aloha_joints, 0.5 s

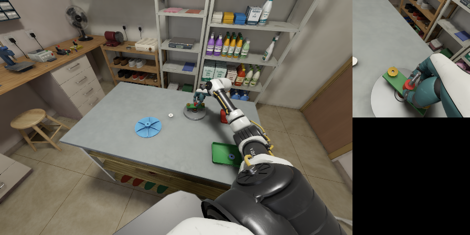R joints 26 48 76 59 -68 4, 536 -515 920, 5 29 -96, 98 -18 0, 7, tips 15 31 124, 16 61 125, 7 44 71, -10 40 63, -21 39 57. Torso joints 358. Base. Head -33 45. Camera 74 -50 1460, 57 -38 -73, -54 -84 1
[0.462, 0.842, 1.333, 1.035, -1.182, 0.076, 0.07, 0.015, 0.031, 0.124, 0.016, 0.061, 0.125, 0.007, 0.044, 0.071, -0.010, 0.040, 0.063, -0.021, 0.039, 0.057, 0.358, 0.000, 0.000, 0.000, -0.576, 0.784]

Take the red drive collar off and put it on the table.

[0.546, 0.905, 1.433, 1.053, -1.324, 0.176, 0.00, 0.016, 0.045, 0.120, 0.017, 0.050, 0.121, 0.007, 0.044, 0.065, -0.010, 0.041, 0.057, -0.020, 0.039, 0.053, 0.358, 0.000, 0.000, 0.000, -0.575, 0.784]
